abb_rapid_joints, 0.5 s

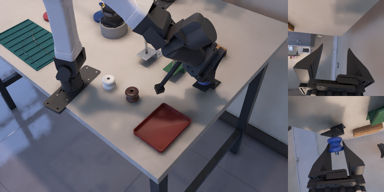R joints 16 5 124 10 56 -30, 416 -118 65, 37 69 -62, -87 49 2, 38. L joints -3 -56 151 30 84 -11, 285 304 112, 81 -6 -58, 14 99 10, 75. Camera 614 -704 636, -40 55 -73, 84 53 -5
T_ROB_R: MoveAbsJ [16.1,4.7,124.3,9.5,56.2,-30.4], vmax, fine, tool0;
T_ROB_R: g_MoveTo 37.5;
T_ROB_L: MoveAbsJ [-3.1,-55.6,151.1,30.3,84.3,-11.2], vmax, fine, tool0;
T_ROB_L: g_MoveTo 75.0;

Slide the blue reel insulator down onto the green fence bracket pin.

T_ROB_R: MoveAbsJ [16.2,0.9,116.1,22.0,56.4,-30.4], vmax, fine, tool0;
T_ROB_R: g_MoveTo 27.5;
